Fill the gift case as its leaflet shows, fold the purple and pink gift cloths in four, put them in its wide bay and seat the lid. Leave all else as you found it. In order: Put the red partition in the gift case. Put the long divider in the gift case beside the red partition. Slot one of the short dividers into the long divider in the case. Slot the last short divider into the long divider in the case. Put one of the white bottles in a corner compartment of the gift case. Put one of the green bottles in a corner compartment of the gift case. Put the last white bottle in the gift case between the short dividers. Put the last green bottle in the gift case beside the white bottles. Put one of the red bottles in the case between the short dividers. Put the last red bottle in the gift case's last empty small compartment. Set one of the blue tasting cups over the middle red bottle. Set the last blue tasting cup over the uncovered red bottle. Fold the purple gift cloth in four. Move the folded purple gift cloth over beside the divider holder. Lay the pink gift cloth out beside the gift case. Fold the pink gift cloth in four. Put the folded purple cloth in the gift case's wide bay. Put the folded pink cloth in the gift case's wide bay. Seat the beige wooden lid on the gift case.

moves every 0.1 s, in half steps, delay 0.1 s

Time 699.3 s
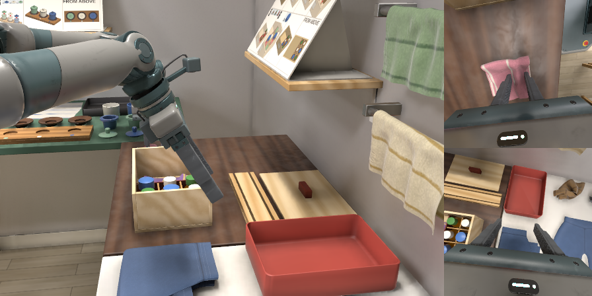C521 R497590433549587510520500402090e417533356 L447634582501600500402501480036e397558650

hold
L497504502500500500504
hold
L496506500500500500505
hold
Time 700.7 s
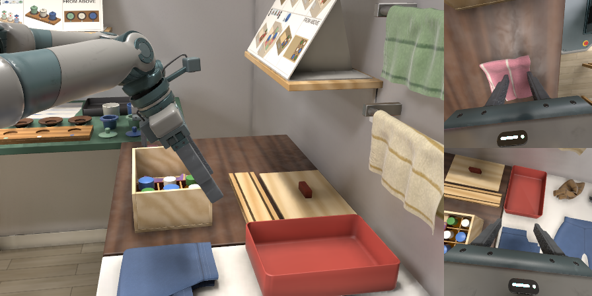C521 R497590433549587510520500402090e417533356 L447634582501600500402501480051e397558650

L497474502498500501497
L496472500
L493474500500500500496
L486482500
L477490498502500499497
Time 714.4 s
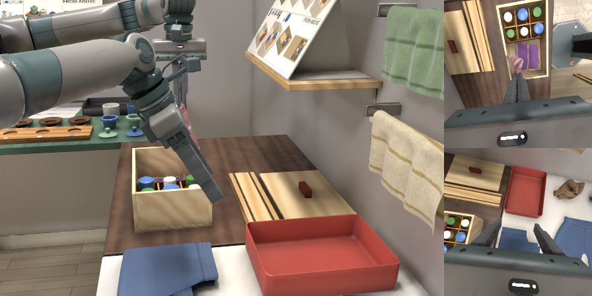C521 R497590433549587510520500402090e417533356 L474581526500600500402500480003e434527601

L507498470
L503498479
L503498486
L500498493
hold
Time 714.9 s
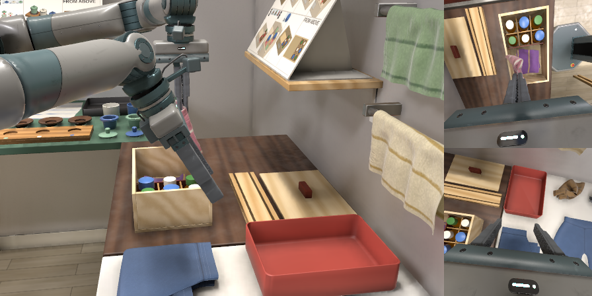C521 R497590433549587510520500402090e417533356 L476581521500600500402500480003e436527596

hold
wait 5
L497500502
L494504502500504500500
L492512503500508500500
L488520500500514500500
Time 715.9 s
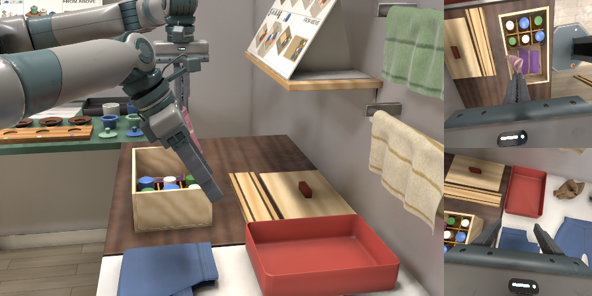C521 R497590433549587510520500402090e417533356 L476581521500600500402500481003e437527595

L487528501498518501500
L486534500498518501500
L488538500498518501500
L494540502500514500500
L497540502500512500500
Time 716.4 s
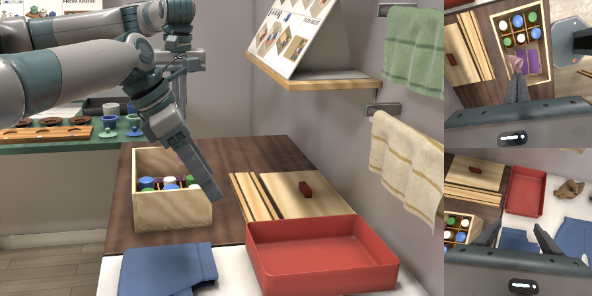C521 R497590433549587510520500402090e417533356 L474587521500600500400500491003e437531596

L498538501
L501536502500506500500e502516499
L504532502e502516499
L508530505
L509528504
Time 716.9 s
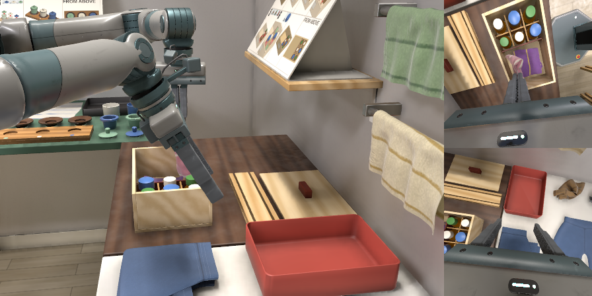C521 R497590433549587510520500402090e417533356 L474594521499600500400499497003e437535597

L509526504
L507524503499500498500
L501522502
L494522502499498498500
L486520500500496500500
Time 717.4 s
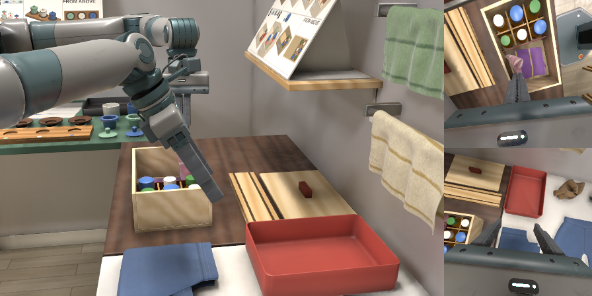C521 R497590433549587510520500402090e417533356 L476600521500600500400500497003e437538597

L479520497500494500500
L476518496500494500500
L475518497500494500500
L476518499500494500500
L475518497500494500500
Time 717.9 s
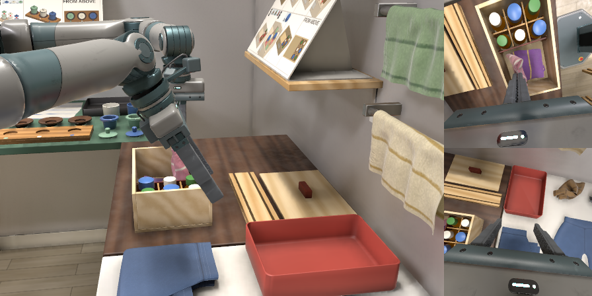C521 R497590433549587510520500402090e417533356 L473604520500600500400500494003e437541598

L475518497500494500500
L475518497500494500500
L476518496500494500500
L476518496498494501500
L476518496498494501500
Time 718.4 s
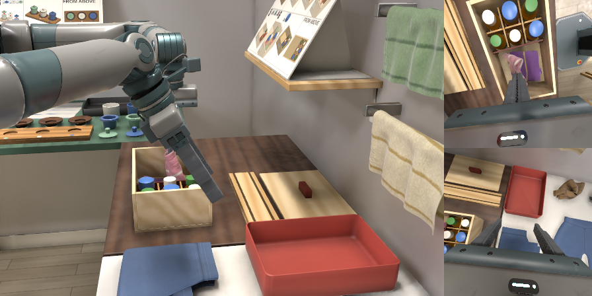C521 R497590433549587510520500402090e417533356 L469608520500600500401500490003e437544599

L477518498500494500500
L477520498500494500500
L476520496
L476520496500496500500
L476520496500496500500
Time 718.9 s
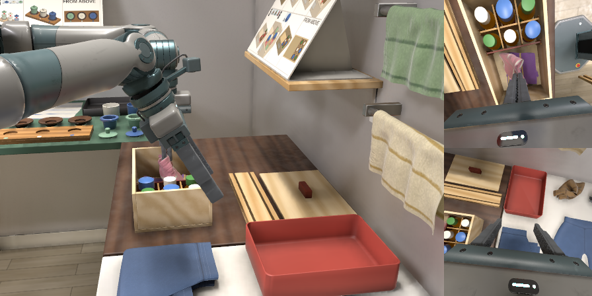C521 R497590433549587510520500402090e417533356 L465612519500600500401500485003e436546599

L479518497500494500500
L482516497e500504500
L485512498500496500500e500504500
hold
L493502500
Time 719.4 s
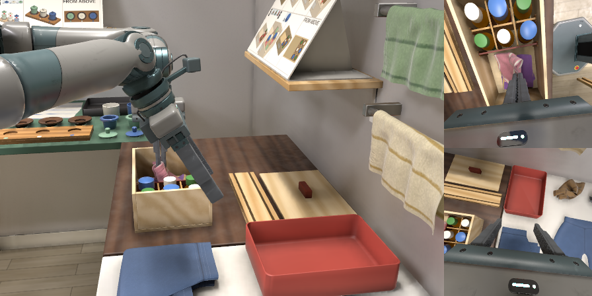C521 R497590433549587510520500402090e417533356 L461616518500600500402500483003e436548599

hold
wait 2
L494500502
L489502502500498500500
L484506501500496500500
L481508500
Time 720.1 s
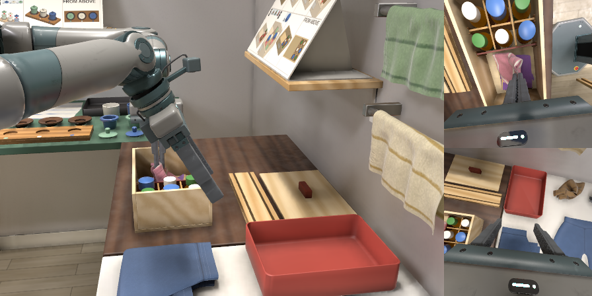C521 R497590433549587510520500402090e417533356 L460617518500600500402500482003e436549600

L478510499498494501500
L478512499
L477512501498494501500
L477512501500496500500
L478512499500496500500
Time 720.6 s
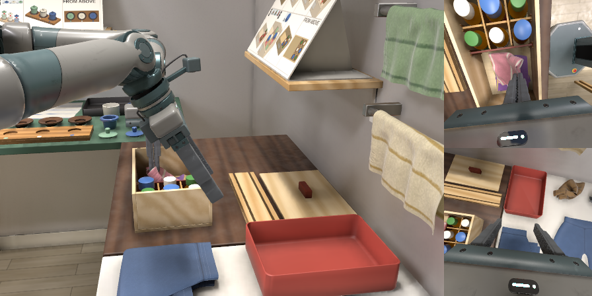C521 R497590433549587510520500402090e417533356 L456619518500600499402500479003e436550600

L483512499500496500500
L485514498500496500500
L486514500500496500500
L484514501500496500500
L486514500500496500500
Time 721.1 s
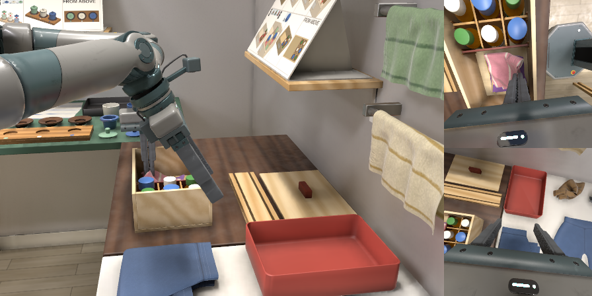C521 R497590433549587510520500402090e417533356 L453622517500600500403500476003e436552601

L486512500500496500500
L488510500
L491506501
hold
hold
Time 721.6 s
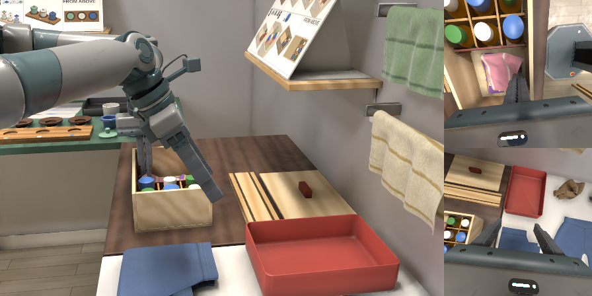C521 R497590433549587510520500402090e417533356 L451625517500600500404500474003e435554601

hold
L498502501
L501504502
L502508503
L502508503500502500500
L502508503
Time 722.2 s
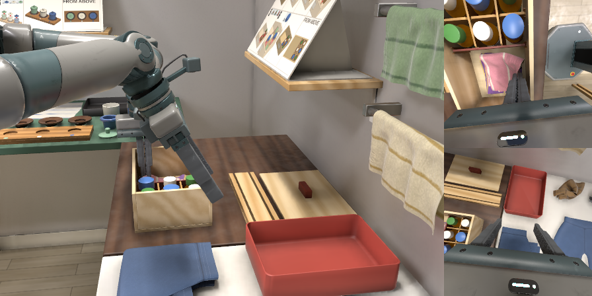C521 R497590433549587510520500402090e417533356 L451626517500600500404500474003e435555601

L505508504500504500500
L507506503
L509504504500504500500
L509502504500504500500
L509502504
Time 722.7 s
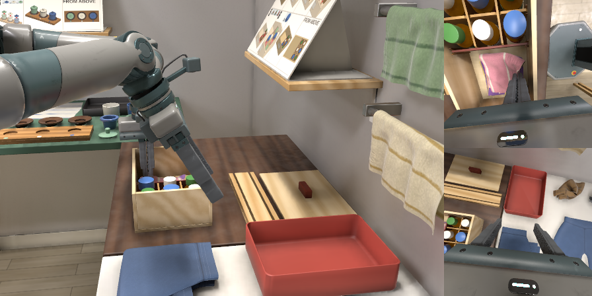C521 R497590433549587510520500402090e417533356 L452627517500600500403500476003e435556601

L508502505500504500500
L505502504
hold
L501500502
hold
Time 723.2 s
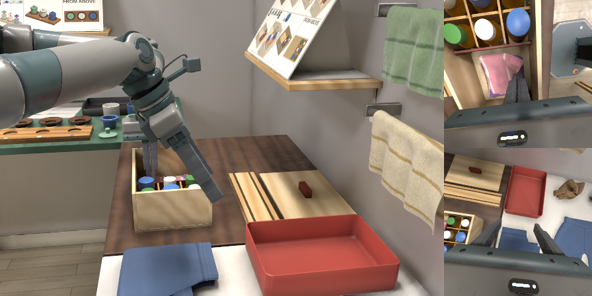C521 R497590433549587510520500402090e417533356 L454628518499600500402499478003e435556601

hold
hold
L498500501501504497500
L497504502501506497510
L497504502501506497507
L494502502500502500503
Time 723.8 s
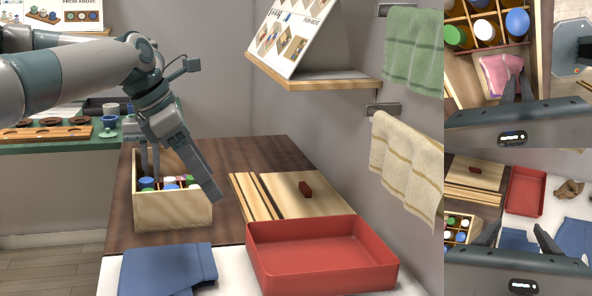C521 R497590433549587510520500402090e417533356 L454629518500600500402500480010e435556601

L491500501
L490498499500500500507
L490498499
L490498499
hold
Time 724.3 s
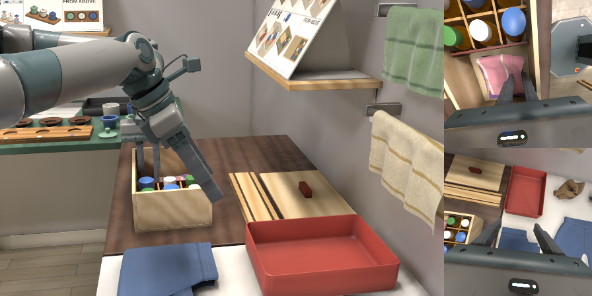C521 R497590433549587510520500402090e417533356 L453629518500600500402500481023e435557601

hold
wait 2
L498494501
L498488501
L498482501
L498478501
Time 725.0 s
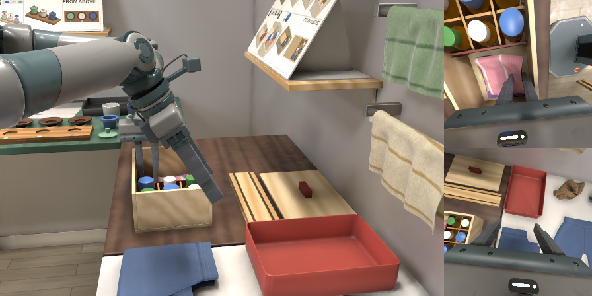C521 R497590433549587510520500402090e417533356 L453628518500600500402500481023e435556601

L498476501
L497472502
L497470502
L497468502
L498466501
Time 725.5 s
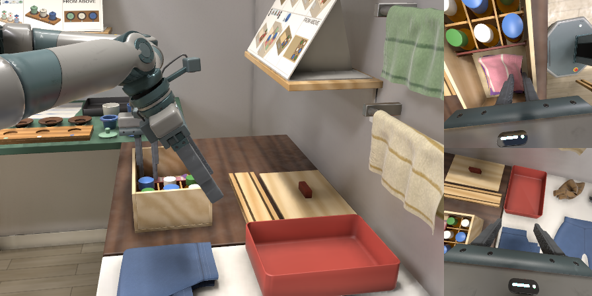C521 R497590433549587510520500402090e417533356 L453624518500600500402501481023e436554601

L498466501
L498474501
hold
hold
hold
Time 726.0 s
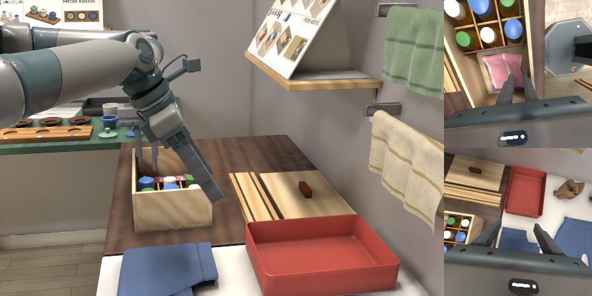C521 R497590433549587510520500402090e417533356 L453619518500600500402501481023e436550601

hold
L498494501
L498486501
L498474501e502478499
L498462501
L497452502498500501500
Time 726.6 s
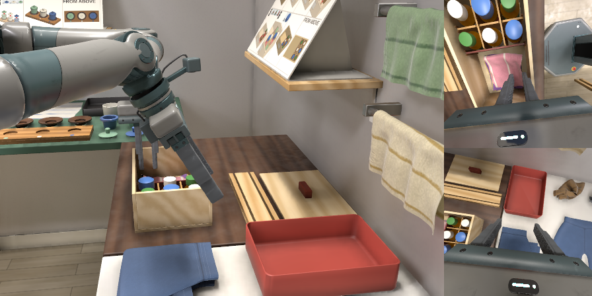C521 R497590433549587510520500402090e417533356 L453616518501600500402501481023e436549601

L498446504498500501506
L499444510
L501442516500500500512
L499444522
L499446524500500500503
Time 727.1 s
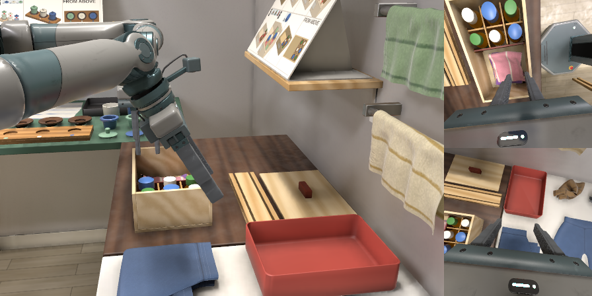C521 R497590433549587510520500402090e417533356 L453606519500600500402500481037e436543602

L498456523
L500468519
L499482513
L499490506
hold
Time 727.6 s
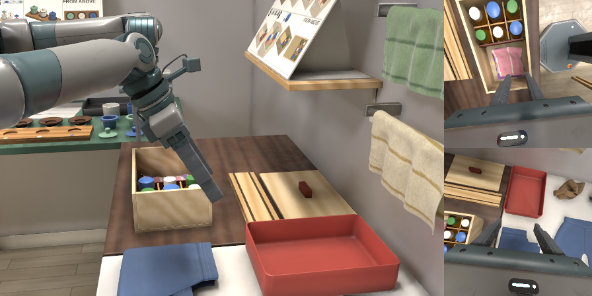C521 R497590433549587510520500402090e417533356 L453599523500600500402500481040e434538605

hold
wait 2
R501498509 L498498504
R506500520499502498500 L498498508497500499504
R516506540 L498498515
R523510559 L497498521494500499504
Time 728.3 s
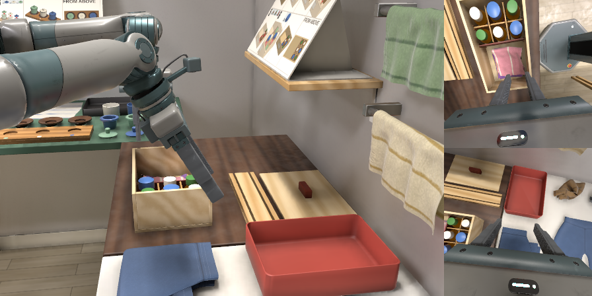C521 R498590434549587510520500402090e418533356 L453599523500600500402500481044e434538606

R530514578 L498498530492500498500
R537514588501502497500 L496498535489500497506
R539516596 L496496543486500497500
R540518600502502496500e580492578 L495496548486500497506
R540518600e577494581 L497494552483498496500
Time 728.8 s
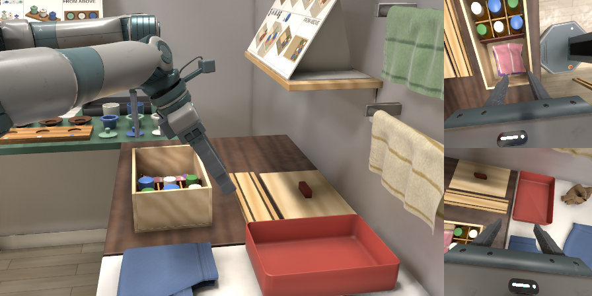C521 R504593448550586509519499402090e431531367 L453599528501600494402500481054e430540614

R540518600e575492590 L495494553483500496505
R541518599500500496500 L496496554483500496500
R541518599500502496500 L496496554485500498506
R540518600 L496494554485500498500
R540518600502502496500 L498494553485500498506
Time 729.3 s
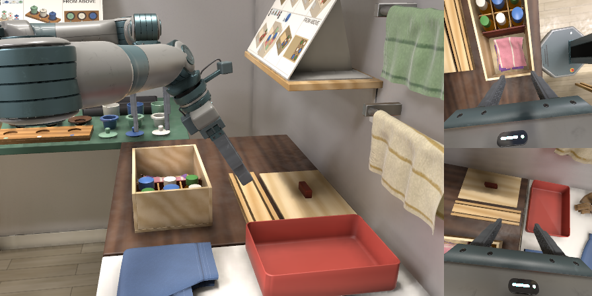C521 R513597468551585509518499402090e446530383 L453598539504599483402500480071e421543628

R540518598 L497494552483500496500
R541518595502500496500 L497498552483500496507
R543520587 L499498550482500495500
R542522578500500496500 L499500548483500496507
R544526562 L500502545481500496500e438522551
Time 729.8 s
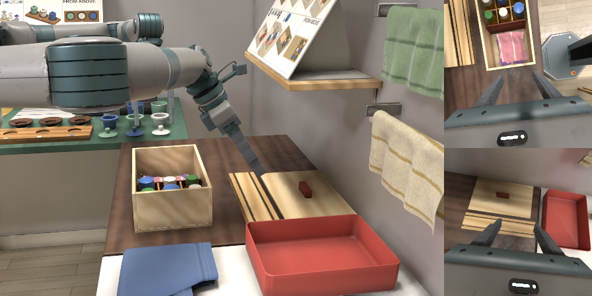C521 R522601487553584509517500401090e457532401 L453597549506596472402500481084e409548641

R545526552500502496497 L502504544481500496508e437520549
R547528541502502496497 L502506544481498496500
R548530538502500496500 L502508541481498496508
R548528536 L503508538479500497500
R547530534501500497500 L503508538478500495507
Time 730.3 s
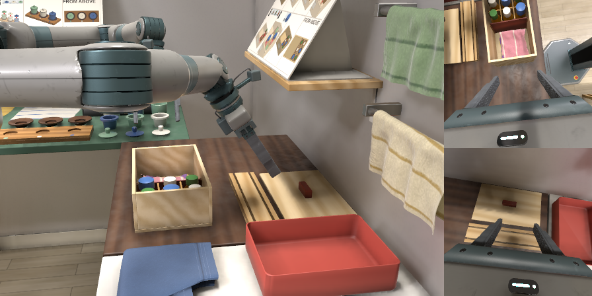C521 R531607497554583509516500401087e462536414 L454598558508591460402500480107e397552651

R546530535 L506508539478500495500
R547530534 L503508538478500495506
R547530534501500497500 L504508536481500496500
R547528534 L501508532482500495504
R544526532501500494500 L503506527485500495500
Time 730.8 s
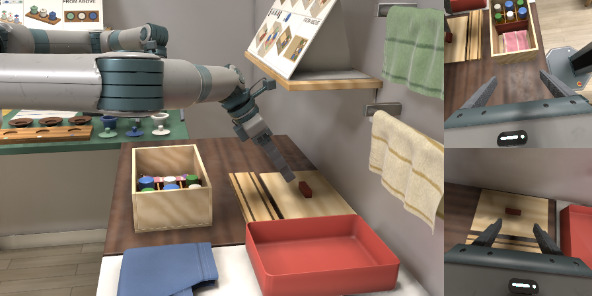C521 R541614505555583509516500401087e465541424 L455601566510584447402500480120e385557657

R539524528 L502504522488500496500
R529518520 L502502515492500498500
R522510512 L499502510494500499500
R511506507
R504502502
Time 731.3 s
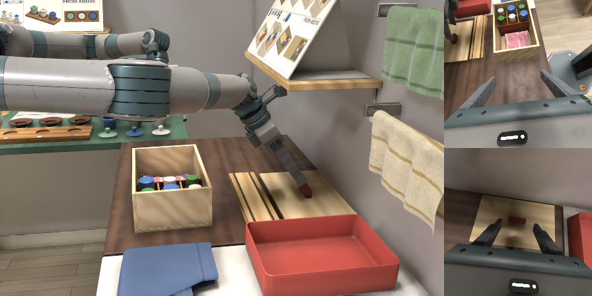C521 R549618510557582509516500401087e466545433 L456602570512579440402500480124e379560660

hold
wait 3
R498498497 L500498496
R498498494
L498496494
hold
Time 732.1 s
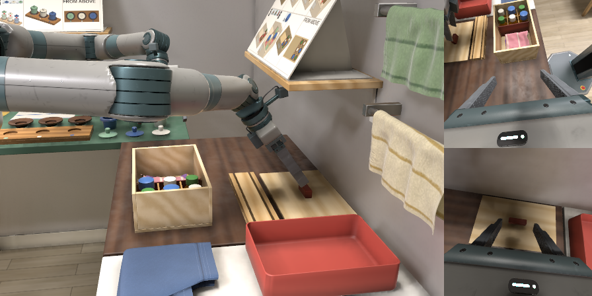C521 R549619510557582509516500401087e466545433 L456602570512579440402500480124e378560660

hold
L499498498
hold
R499498498500500500496
R504506500
R510516501500500500495
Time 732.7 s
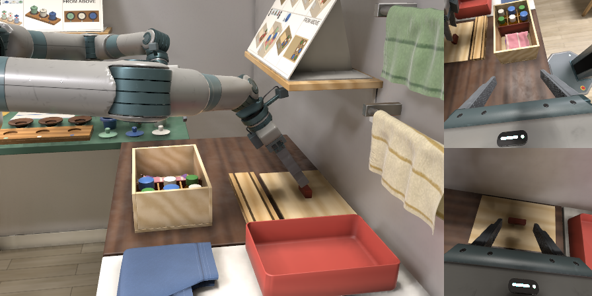C521 R549619510557582509516500401085e466545433 L456602570512579440402500480124e379560660

R517528504
R520534506
R522536505
R522536505500500500495
R518530503
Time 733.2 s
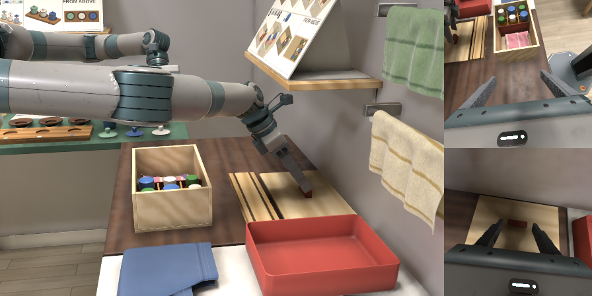C521 R553624511557582509516500401080e466549437 L456602570512579440402500480124e379560660

R515522502
R510516501502500499500
R509514499
hold
hold
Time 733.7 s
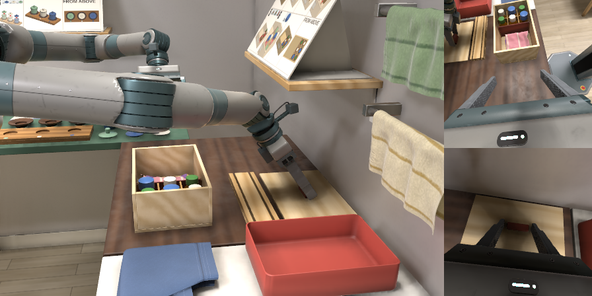C521 R556629512556582509516500401075e466553440 L456602570512579440402500480124e379560660

hold
hold
R499500498500500500493
hold
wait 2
R499500498500500500494
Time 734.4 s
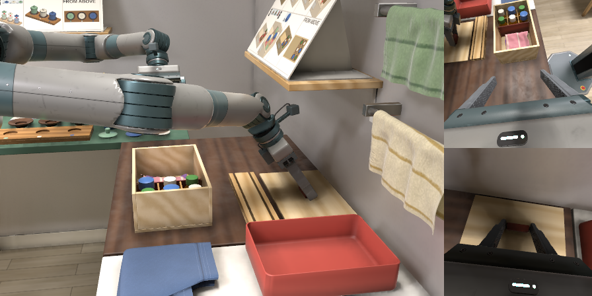C521 R557630512557582509516500401068e466553441 L456602570512579440402500480124e379560660

hold
hold
hold
R499500498500500500494
hold
hold
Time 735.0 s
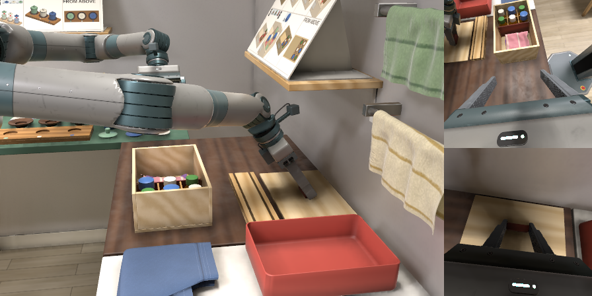C521 R557630512557582509516500401059e466553441 L456602570512579440402500480124e379560660

hold
R499500498500500500490
R499500498500500500490
R499500498500500500490
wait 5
R498496497
R496492498
R496484498
R496474498
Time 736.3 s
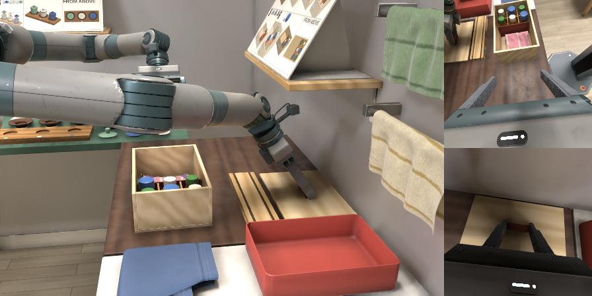C521 R557630512557582509516500401059e466553441 L456602570512579440402500480124e379560660

R496466498
R493464497
R489464497
R483464496
R473464495
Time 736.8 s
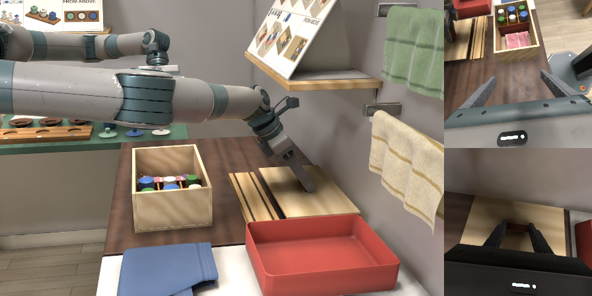C521 R556625512556582509516500401059e466550440 L456602570512579440402500480124e379560660

R464464495
R457466496
R455466496
R452464495
R450464496
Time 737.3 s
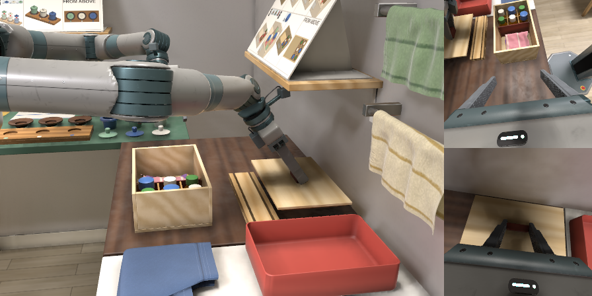C521 R550619511557582509516500401059e466545434 L456602570512579440402500480124e379560660

R446460494
R443456496500498500500
R441454497
R439454496e495468477
R440452498500498500500e494464480
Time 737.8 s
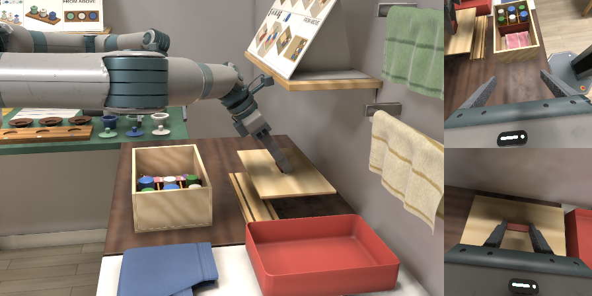C521 R539611511557582509516500401059e465540428 L456602570512579440402500480124e379560660

R439452496500496500500
R441454497
R443456496
R453462497501498502500
R465472496
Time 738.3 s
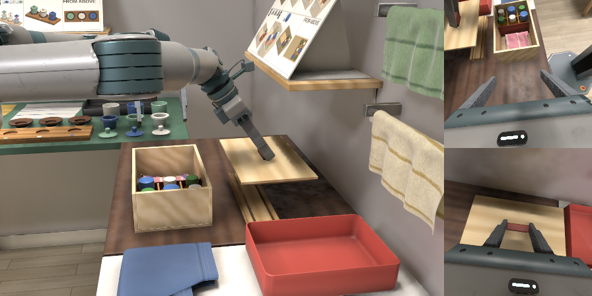C521 R528602511557582510518500402059e464533423 L456602570512579440402500480124e379560660

R479482497
hold
hold
R497496499
hold
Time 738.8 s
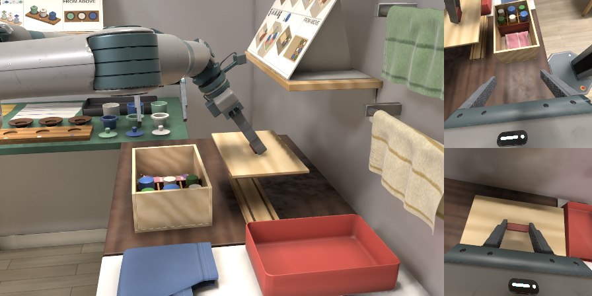C521 R524599510556582511519500402059e463531422 L456602570512579440402500480124e379560660

hold
R489496497
R479496497
R462496496
R446496494
R433496495
R426496495
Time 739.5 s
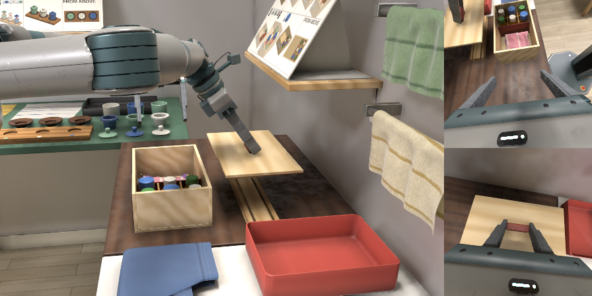C521 R519599510556582511519500402059e463531420 L456602570512579440402500480124e379560660

R422496492499500498500
R420496494
R420498494
R422498492
R422498492
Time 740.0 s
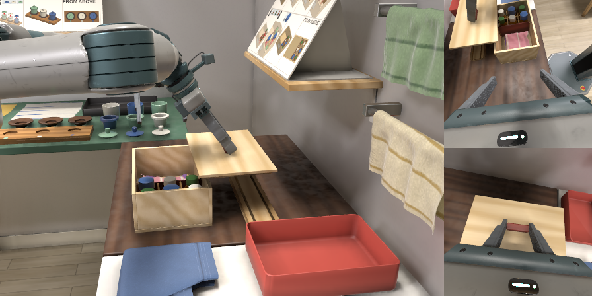C521 R504599509557582511519500402059e462530418 L456602570512579440402500480124e379560660

R422496492
R420496494
R421496495
R427498494e502494511
R435502494e503494508
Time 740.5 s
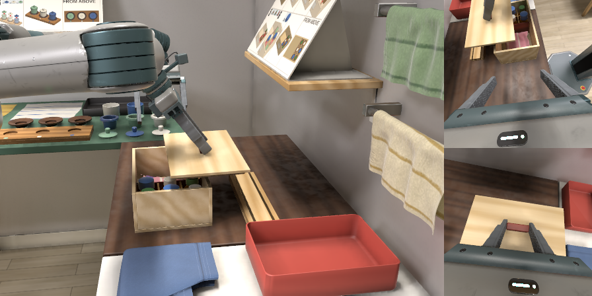C521 R489599509557581511519500402059e462529418 L456602570512579440402500480124e379560660

R446504494
R454508494
R461508494
R462510493
R465510494
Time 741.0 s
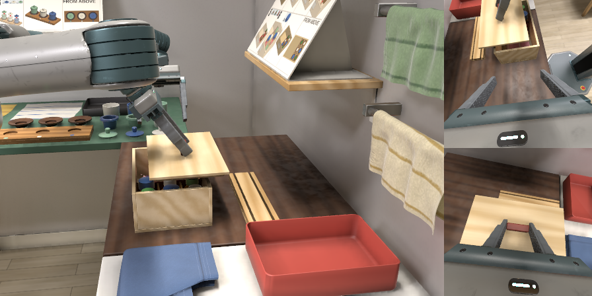C521 R479600508557582511519500402059e463529421 L456602570512579440402500480124e379560660

R465510494
R466510495
R466508495
R472506494
R478504495
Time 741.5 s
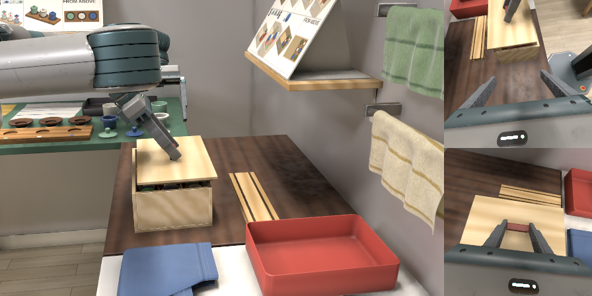C521 R472602507557582511519500402059e463530422 L456602570512579440402500480124e379560660

hold
hold
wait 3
R499498498
R497502499500498500500
R496504498
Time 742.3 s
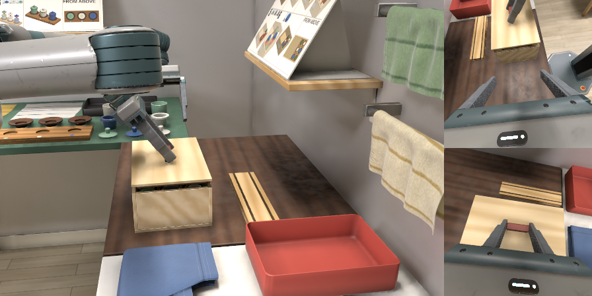C521 R470603507557582511519500402059e464531423 L456602570512579440402500480124e379560660

R496506498
R498506497
R499506498
R499506498
R497504499
